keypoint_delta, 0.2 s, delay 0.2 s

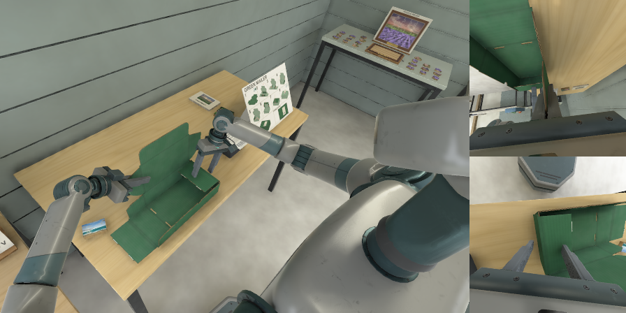R -15 829 669, -23 96 -18, -77 -29 -57, 74. L -215 753 552, 50 58 65, -79 -1 62, 2. Base. Camera 910, 11 73 68, 99 -14 0

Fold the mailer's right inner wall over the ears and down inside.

R485509511480497484529498475 L501508499505500497497499502 B500500500
